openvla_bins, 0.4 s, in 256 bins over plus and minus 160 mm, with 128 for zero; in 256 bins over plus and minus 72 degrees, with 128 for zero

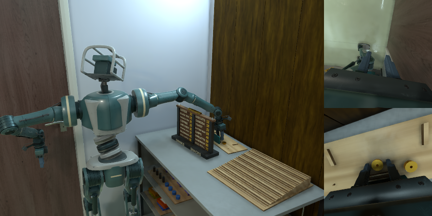R 431 215 2127, 17 91 38, 39 29 -87, 42. L -761 355 1826, 1 95 32, -32 -30 90, 36. Base. Camera 918, -1 -95 -32

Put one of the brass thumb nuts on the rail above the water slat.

128 128 128 128 128 128 0 128 128 128 128 128 128 84 128 128 128
